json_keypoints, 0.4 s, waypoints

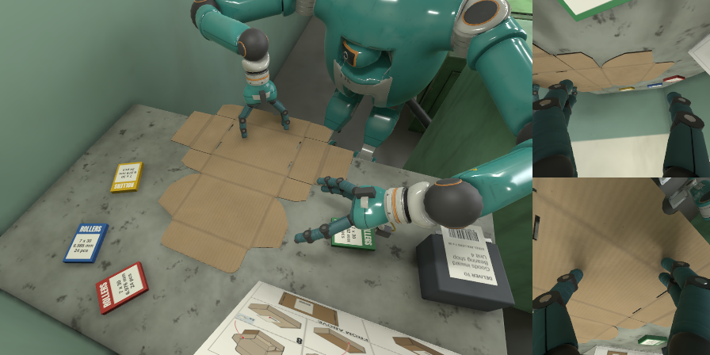R 472 -143 826, 11 16 -98, -78 63 2, 109, tips 0 -64 146, 12 63 147, -12 63 147. L 664 127 895, 22 -80 -56, 97 18 14, 126, tips 0 75 146, 12 -74 147, -12 -74 146. Base. Camera 920 217 1378, -45 -37 -81, -58 81 -5
{"right": {"points": [458.6, -162.3, 943.4, 521.8, -184.1, 824.6, 421.5, -102.5, 826.7], "thumb": [0.0, -63.9, 145.7], "index": [11.5, 62.6, 146.8], "middle": [-11.5, 62.5, 146.8]}, "left": {"points": [637.1, 222.7, 962.0, 735.1, 139.7, 904.9, 592.6, 114.0, 884.9], "thumb": [0.0, 75.0, 145.5], "index": [11.5, -74.0, 146.6], "middle": [-11.5, -74.1, 146.2]}, "base": [0.0, 0.0, 0.000]}

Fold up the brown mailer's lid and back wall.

{"right": {"points": [458.2, -159.3, 936.3, 525.4, -183.6, 820.1, 424.8, -101.9, 817.2], "thumb": [0.0, -64.1, 145.1], "index": [11.5, 63.3, 146.0], "middle": [-11.5, 63.0, 146.3]}, "left": {"points": [637.1, 222.7, 961.6, 734.9, 139.7, 904.5, 592.5, 114.3, 884.3], "thumb": [0.0, 75.1, 145.4], "middle": [-11.5, -74.0, 146.3]}, "base": [0.1, 0.0, 0.000]}
